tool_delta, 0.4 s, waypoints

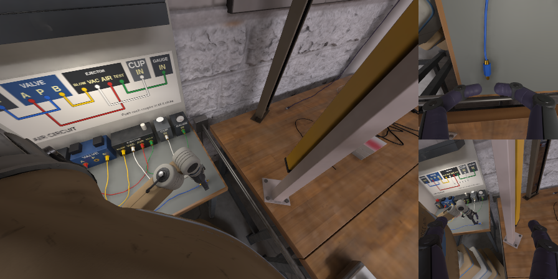R 330 127 13, -49 44 76, 87 27 41, 126, tips 0 -74 146, 0 74 147. L -31 609 263, 17 97 17, -48 -6 87, 17, tips 0 17 130, 0 -17 131. Base. Head 27 51. Camera 671, 0 78 63, 100 0 0

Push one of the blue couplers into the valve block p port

R500500501t500500500i500500500 L500500501500500500504t500503499i500497499 B500500500 E499500
